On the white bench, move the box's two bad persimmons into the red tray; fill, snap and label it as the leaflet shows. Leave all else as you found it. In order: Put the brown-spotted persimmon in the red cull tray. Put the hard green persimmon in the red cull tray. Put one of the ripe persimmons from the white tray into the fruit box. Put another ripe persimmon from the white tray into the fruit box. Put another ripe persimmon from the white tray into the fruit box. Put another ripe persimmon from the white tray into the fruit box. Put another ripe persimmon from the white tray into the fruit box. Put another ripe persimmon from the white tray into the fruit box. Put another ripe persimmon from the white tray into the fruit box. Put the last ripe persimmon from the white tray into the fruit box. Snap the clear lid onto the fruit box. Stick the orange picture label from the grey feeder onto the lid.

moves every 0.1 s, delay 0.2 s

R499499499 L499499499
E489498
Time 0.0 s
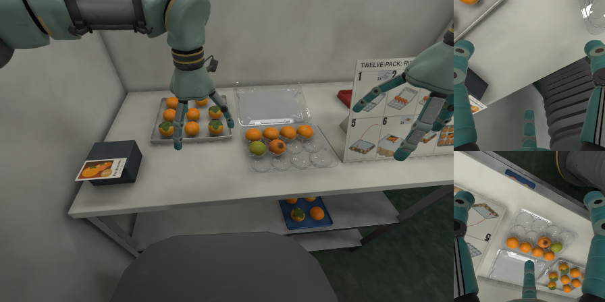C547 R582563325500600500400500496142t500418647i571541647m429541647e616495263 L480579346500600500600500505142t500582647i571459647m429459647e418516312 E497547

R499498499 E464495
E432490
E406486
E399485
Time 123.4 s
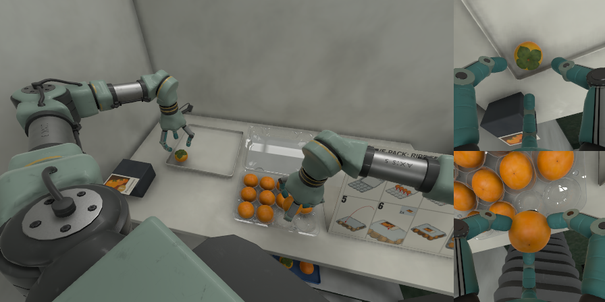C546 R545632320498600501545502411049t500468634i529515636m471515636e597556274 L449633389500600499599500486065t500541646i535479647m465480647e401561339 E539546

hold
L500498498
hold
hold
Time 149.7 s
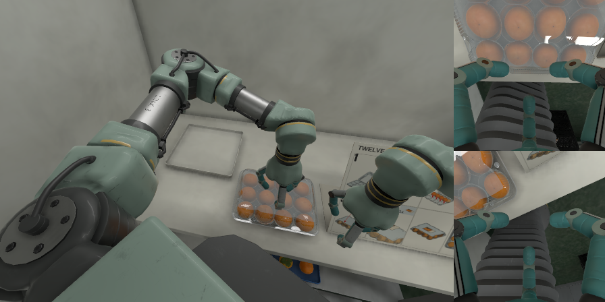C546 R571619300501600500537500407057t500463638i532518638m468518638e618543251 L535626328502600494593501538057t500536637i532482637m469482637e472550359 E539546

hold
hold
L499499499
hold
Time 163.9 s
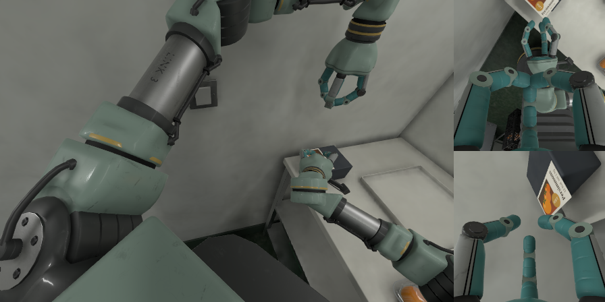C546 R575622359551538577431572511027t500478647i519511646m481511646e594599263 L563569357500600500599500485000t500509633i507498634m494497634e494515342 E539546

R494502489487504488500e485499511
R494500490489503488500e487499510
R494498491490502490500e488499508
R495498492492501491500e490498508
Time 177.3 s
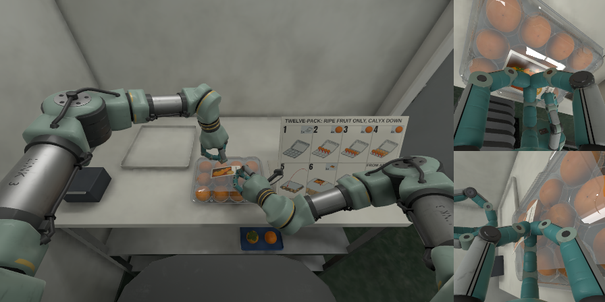C546 R509637357457535583500592461000t500495644i504504645m495505645e597585310 L491630367514599500549493587000t500509633i507498634m494497634e427556325 E500545

R500499499500501500500 L499502498
R502499500500503500500 L499511498
R504498500500504500500 L498521498
R505498500500505500500 L498528499
R504499500500504500500 L498528499500499500500
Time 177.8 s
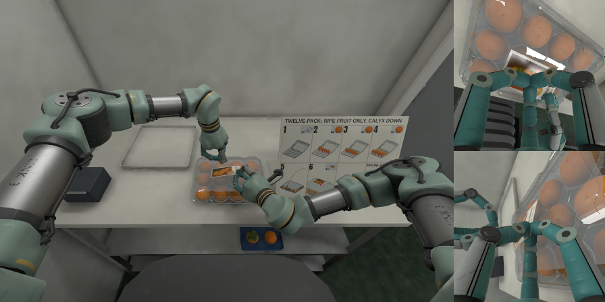C546 R509637357458535584500592461000t500495644i504504645m495505645e596585310 L491631367514599500549493587000t500509633i507498634m494497634e427557325 E500545

L499524499
R501499499 L499518498
L500514498
L500511498
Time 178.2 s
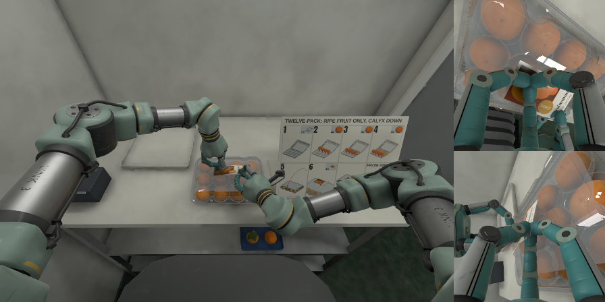C546 R511637357462535585498592461000t500495644i504504645m495505645e596587309 L490641367514599500549493587000t500509633i507498634m494497634e428563325 E500545

hold
L499503496i495501497
L499502490
L499502483
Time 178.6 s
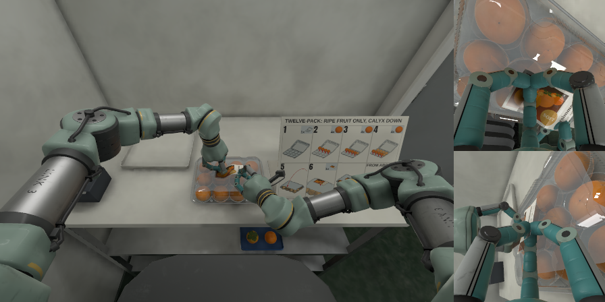C546 R511637357462535585498592461000t500495644i504504645m495505645e597587309 L491645367514599500548493587000t500509633i506497633m494497633e429566325 E500545

L499502478
L499502476t500498499i496501498
L499502476
Rt500518489i476485481m524485481 L499502479
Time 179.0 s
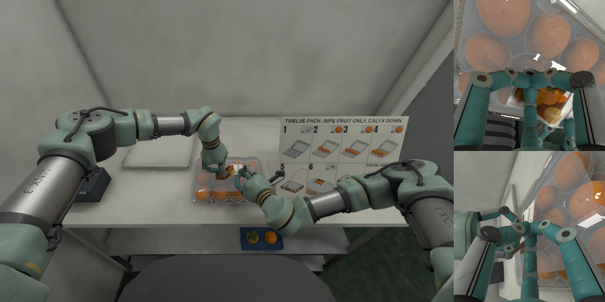C546 R511637357462535585498592461000t500495644i504504645m495505645e596587309 L491645364514599501548492587000t500509632i506498633m494498633e427566325 E500545

R500498500t500503499i495497498m504497498 L499502486i497500498m504502497
Rt500499500i501501500m499500500 Lt500498499
R499497500t500498500i502501500m498501500
R499497499t500497499i503502499m497501499 Li497501498
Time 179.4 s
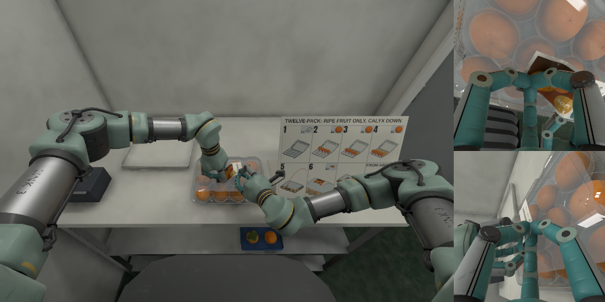C546 R511637357462535585498592461000t500494645i505504646m495506646e597587309 L491645358514599501549492587000t500509632i506498633m494498633e424566324 E500545

Rt500494499i506503499m495502499
R499497498t500487500i512506500m490503500 Lt500499499
Rt500489501i514506501m488503501 Lm503502497
R501497496t500493502i510504502m488503502
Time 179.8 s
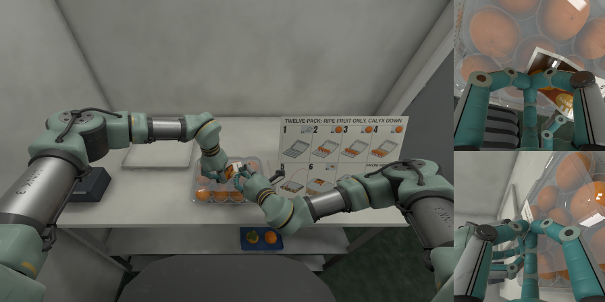C546 R511637357462535585498592461005t500490645i508506645m492508645e597586309 L491645357514599501548493587000t500509632i506498632m494498633e423565324 E500545

R503498492i503501501m491503501 Lm503502498
R505498486 Li498500499
R507498481
R508497479
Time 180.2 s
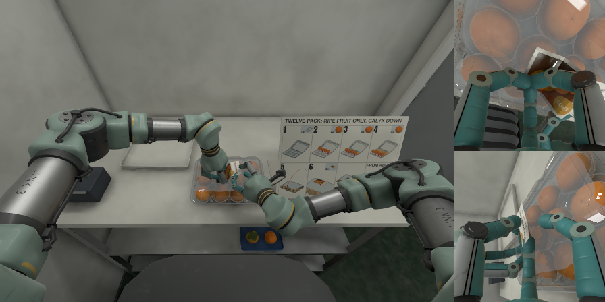C546 R511636356462535586498592461029t500479646i520511646m479511647e597586309 L491645357514599501548493587000t500509631i506498632m494498632e423566324 E500545

R509496478m501500500e509502493
R508496481m503498500 Lm503502498
R505496487m506497499
Rm508496499
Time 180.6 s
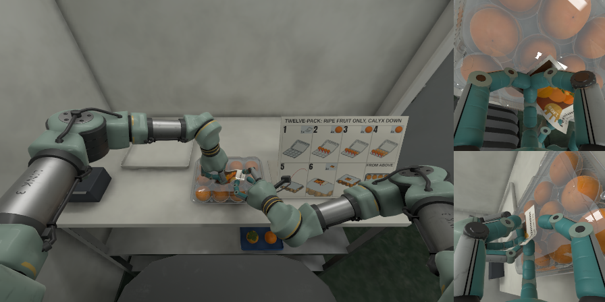C546 R514636350462535586498592461032t500479647i519511646m474514648e601588306 L491645357514599500548493587000t500509631i506498632m494498632e423566324 E500545

Rm508496498
R500499499m507497499
Rm505497498
Rm504498499
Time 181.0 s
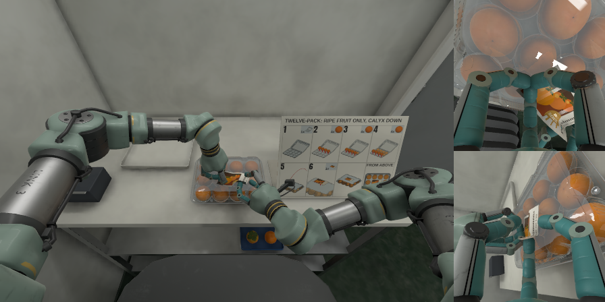C546 R515635347462535586498592461028t500479647i519511646m479512647e602588305 L491645357514599500548493587000t500509631i506498632m494498632e423566324 E500545

Rm502499499
hold
hold
Rm500501500 Lm502502498
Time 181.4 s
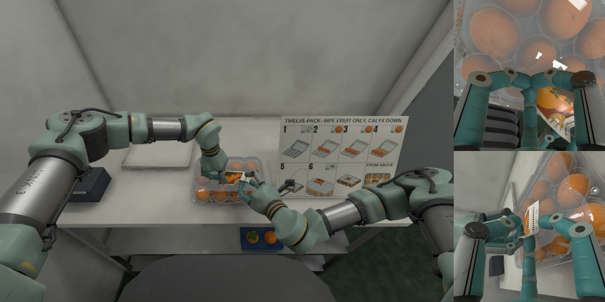C546 R515635347462535586498592461024t500479647i519511646m484509646e602588305 L490645357514599500548493587000t500509631i506498632m493498633e423566324 E500545

Rm499501500 L499499499i499501499
L499489501
Rm499501500 L498476505
Rm499501500 L497465515
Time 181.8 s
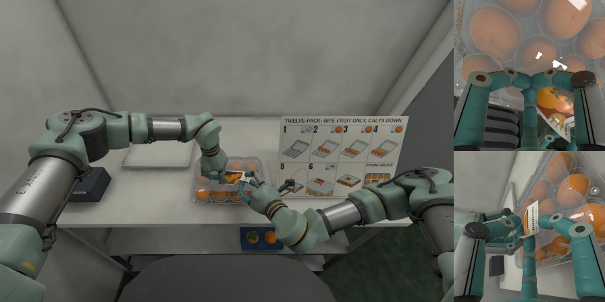C546 R515635347462535586498592461025t500479647i519511646m484509646e602588305 L490645357514599500548493587000t500509631i506498632m493498632e423566324 E500545

L495462523
Rm499501501 L495468525
Rm499501501 L496475521
L497485512i498501499m503502498
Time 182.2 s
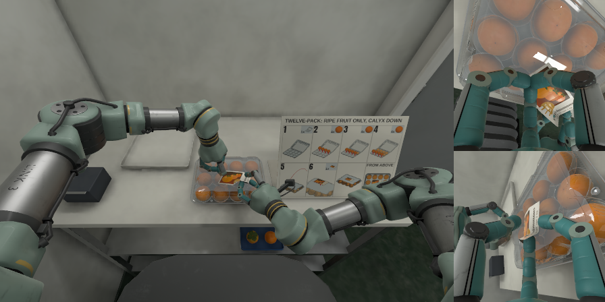C546 R515635347462535586498592461026t500479647i519511646m483510646e602588305 L490636362514599500548493587000t500509632i507498632m493498632e424560325 E500545

hold
L499497500i497501498
hold
Rm500499500
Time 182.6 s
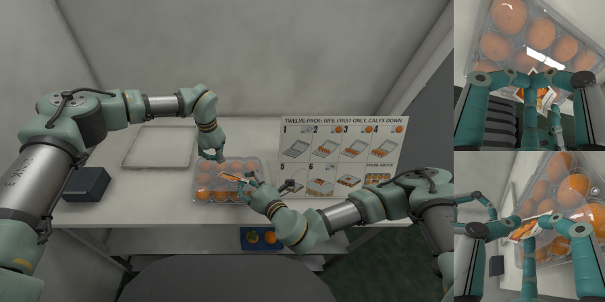C546 R515635347462535586498592461027t500479647i519511646m482511647e602588305 L488630367514599500548493587000t500509632i507498632m493498633e425556325 E500545

hold
Lt500498500
hold
Rm500500499 L500499499
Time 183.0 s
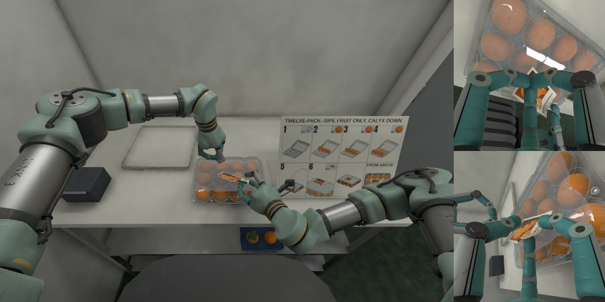C546 R515635347462535586498592461027t500479647i519511646m481511647e602588305 L489630367514599500548493587000t500509632i507497632m493498633e426556325 E500545

hold
Lm503503498
hold
hold
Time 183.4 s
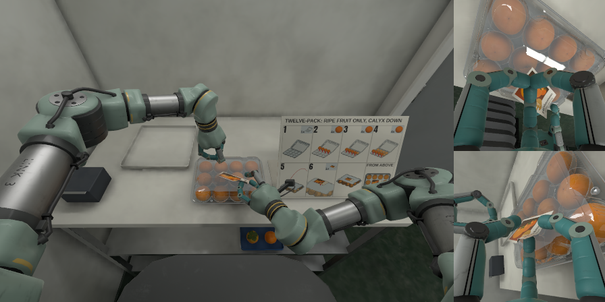C546 R515635347462535586498592461026t500479647i519511646m482510646e602588305 L489630368514599500548493587000t500509632i507497632m493498633e426556325 E500545

R499498499502498495500
R498497499505496490500m500500501 Lt500498499
R497496499507494485500
R497495499508493483500
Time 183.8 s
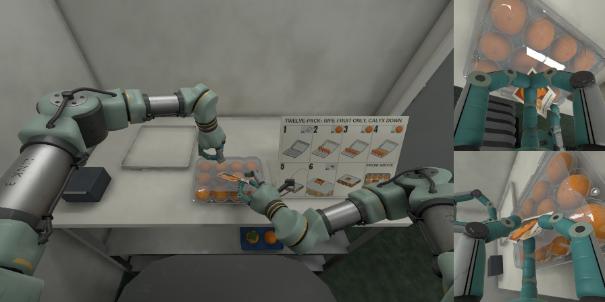C546 R515635347462535585501592462026t500479647i519511646m482510646e602588305 L489630368514599500548493587000t500509632i507497632m493498633e426556325 E500545

R497495499508493481500m501500500 Li496502498
R497495499508492481500
R497496499508493482500e489486512
R497496499507493484500t500505500i497498500
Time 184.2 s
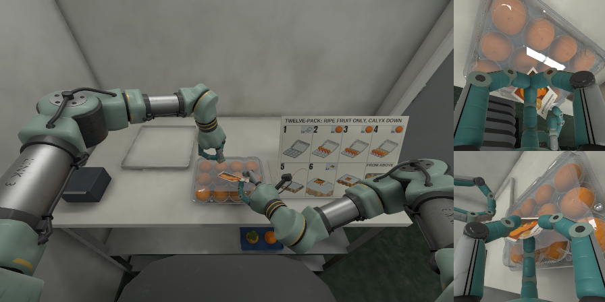C546 R514634347462535586523593472026t500479647i519511646m482510647e600585308 L489630368514599500548493587000t500509632i507497633m493498633e426556325 E500545

R497498499505496489500i496498500
R497500498t500505500
R497501497t500505500i496498500
R497502497t500505500i496498500
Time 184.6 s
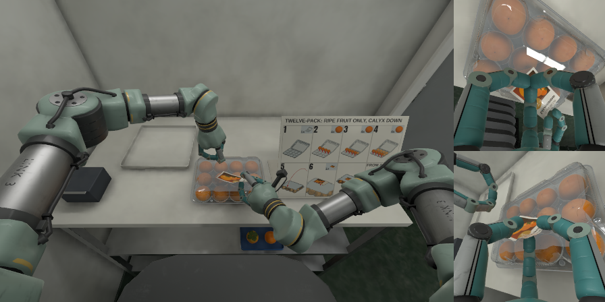C546 R513633347462535586541589481021t500484647i516509646m482511647e596581311 L489630368514599500548493587000t500509632i506497633m493498633e426556325 E500545

R497502497t500505500i496498500
R497502497t500505500i496497500
R497501496t500505500i496497500
R497501496t500505500i496497500
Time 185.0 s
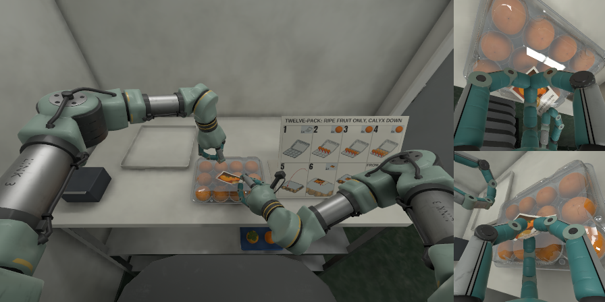C546 R513634346463535586541589481015t500489647i512507646m482511647e596582311 L489630368514599500548493587000t500509632i506497633m493498633e426556325 E500545

R497501497t500505500i496498500
R497501497i496498500
R498501498i495497500
Rt500503498i497498498m503498499
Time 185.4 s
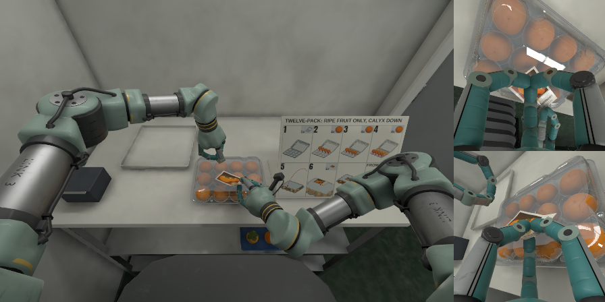C546 R512635346463535586541589481008t500494647i509505647m482511647e595584311 L489630368514599500548493587000t500509632i506497633m493498633e426556325 E500545

Rt500505497i495497496m505497498
Rt500506497i495496496m506497498
Ri495496497
hold
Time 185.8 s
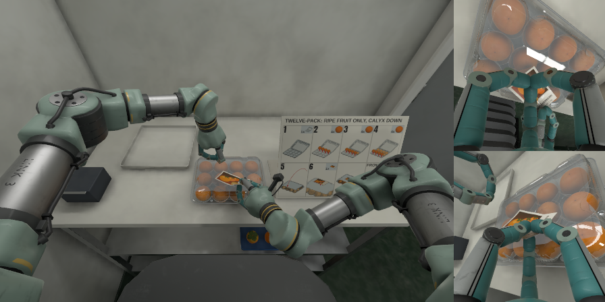C546 R512635345463535586541589481004t500496647i507506647m485509646e594584311 L489630368514599500548493587000t500509632i506497633m493498633e426556325 E500545

hold
Rt500503498i496496497
R500497499 L499497499
R500490499503499500500 L496491503
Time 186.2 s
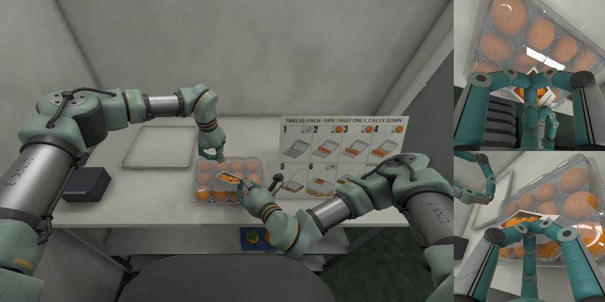C546 R512635345463535586541589481002t500496647i507506647m488507645e594584311 L489630368514599500548493587000t500509632i506497633m493498633e426556325 E500545

R499482501507499500500 L492483508
R498479505509496499500 L488475513
R497481511510492498500t500504498i494495497m502499499e506482503 L485471515
R496487518510487497500t500505498e511480500 L486472514
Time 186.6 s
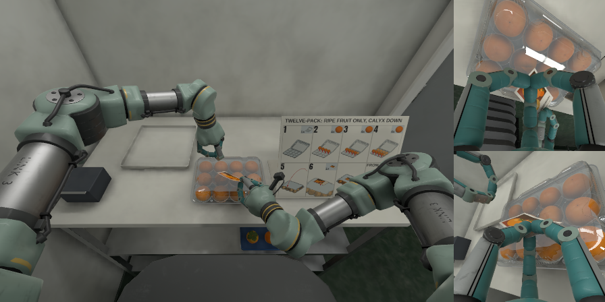C546 R511632346462531587541590486002t500496646i507506647m488507645e595584311 L487626369514599500548493587000t500509632i506497633m493498633e425555325 E500545

R495493523510483497500t500504498i495495497m501499499e515481497 L489477511
R494495526510480497500e517485494 L494486507
R494496527510479496500t500505497i493494496m501499499e516489493
R495496526509480496500t500506497m502498499e513491494
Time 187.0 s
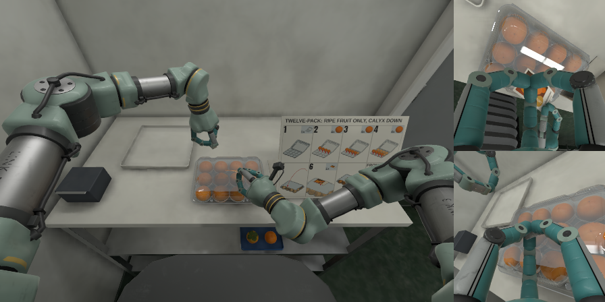C546 R510628352449522583545589503001t500496646i507506647m489507644e598578311 L483618375514599500548493587000t500509632i506497633m493498633e425549325 E500545

R495496524508481496500t500507497i491493495m503498499e506491498
R496496519507484497500t500508496i490492494m504497498e503492500 L499499498
R497498513505488497500m505497498e501497500
R498499507e500500500
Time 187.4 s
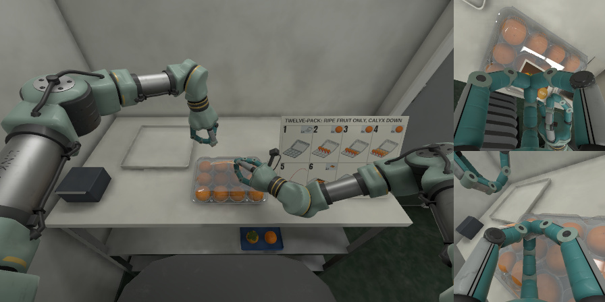C546 R507626362430516570545585526000t500497646i506506647m489506644e603574309 L483617375514599500548493587000t500509632i506497633m493498633e425548325 E500545

Rt500508496e501502499
Rt500506497i492493495m502499499
hold
Rt500507497
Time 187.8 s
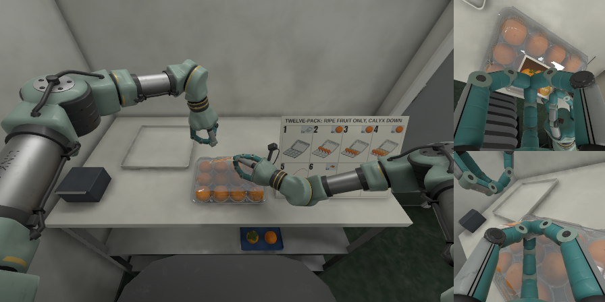C546 R507626364426516566545584530000t500497646i506506647m490506644e604574309 L483617375514599500548493587000t500509632i506497633m493498633e425549324 E500545

R499499498 L500499498
R501503496497500500500t500505498i495494497m499500500 L502503496
R503508493494500500500 L506509492
R504512491491500500500 L510515488i496502498m503502497
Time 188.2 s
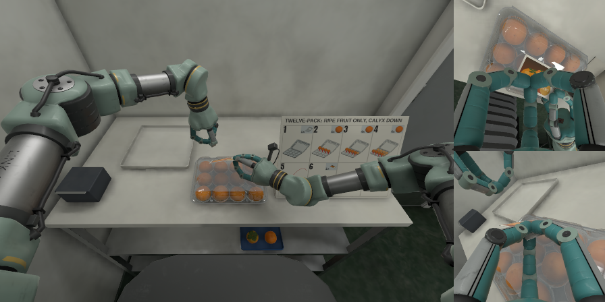C546 R507626364426516566545584530000t500497647i506506647m490506644e604574309 L483617375514599500548493587000t500509632i506497633m493498633e425549325 E500545

R505514490489500500500i494494496m501500500 L512519485
R504513491488500500500 L513521484
R504511492488500500500 L512521485
R503508494489500500500 L511517487
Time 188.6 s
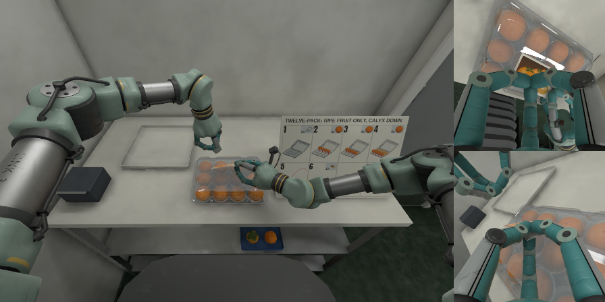C546 R508631361426523564545587520001t500497647i507507647m489507644e605574308 L486623371514599500548493587000t500509632i506497633m493498633e426551325 E500545

R502507495491500500500 L508512490500501499500
R501504496494500500500
R500501497 L501502496
L499499498500500500500
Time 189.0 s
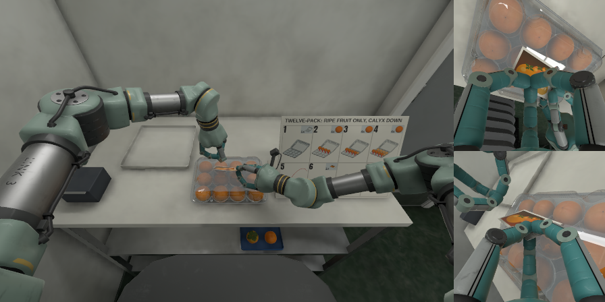C546 R509635360426531560544589509001t500497647i507507647m489507645e605573307 L490629367514599500549493587000t500509632i506497633m493498633e427555325 E500545

hold
hold
R498498499500497499500 L500505499t500499499
R498498500500494499500 L500512499
R498498500500492499500 L500519498
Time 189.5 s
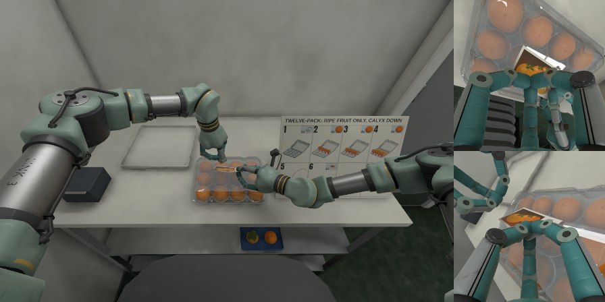C546 R510635359426532560545589508001t500497647i507507647m489507645e606573307 L490629367514599500549493587000t500509632i506497633m493498633e427556325 E500545

R499499500500492499500e501501499 L500522498500499500500t500498499
L500520498
L500517498
L499513498
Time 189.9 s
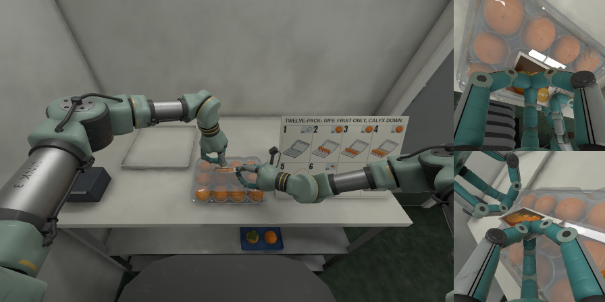C546 R509635359422532554545589511001t500497647i507507647m489507645e606572307 L490635367514599500549493587000t500509632i506498633m493498633e427560325 E500545

L499511498
L499510499
R498499499 L499510499
R497499499 L499510499
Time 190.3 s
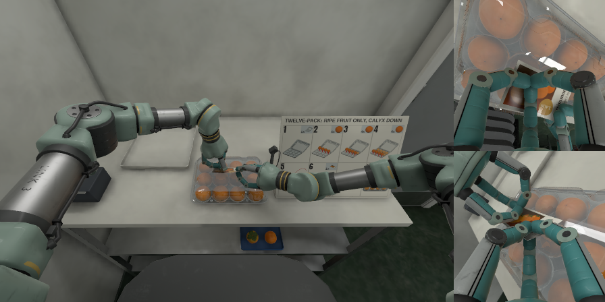C546 R509635359421533552545589512001t500497647i507507647m489507645e606572307 L491641367514599500548493587000t500509632i506498633m493498633e428563325 E500545

R496499499 L499509498
L499506498
hold
hold
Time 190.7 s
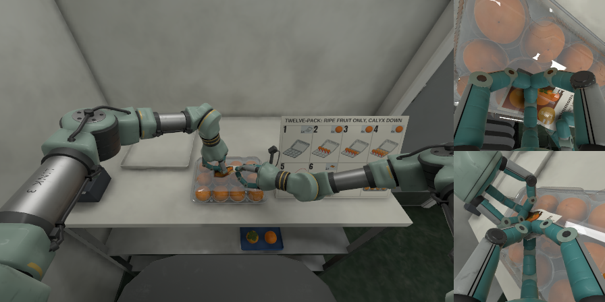C546 R509636360421533552545589512001t500497647i507507647m489507645e606572307 L491645367514599500548493587000t500509632i506498632m493498633e429566325 E500545

L499502497m503502498
L499502492
L499502486
L499502480
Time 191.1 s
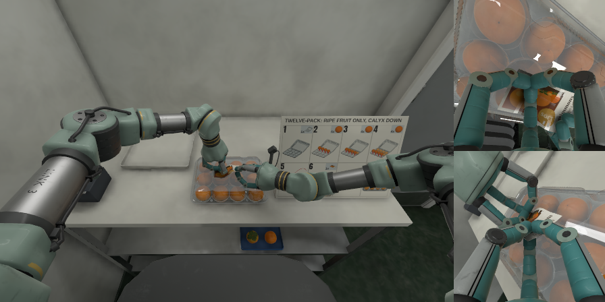C546 R509636360421533552545589512001t500497647i507507647m489507645e606572308 L491645367514599500548493587000t500509632i505498632m493498633e429566325 E500545

L499502478
L499502477t500499499i497501498
Rt500506497i493493496m502498499 L499502479
Rt500505497i494494496m501499499 L499503484
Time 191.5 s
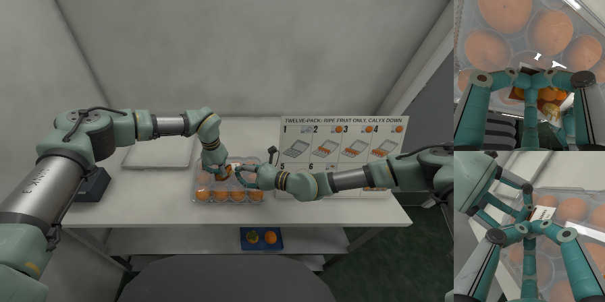C546 R508636360421533552545589512001t500497647i507506647m489507645e606572307 L491645363514599500548493587000t500509632i506498632m493498633e426566325 E500545

L500502492i497500499
Rt500506497i493493496m502498499 L502502500
Rt500505498i494494497m501499500 L505502506
L508502510t500499500
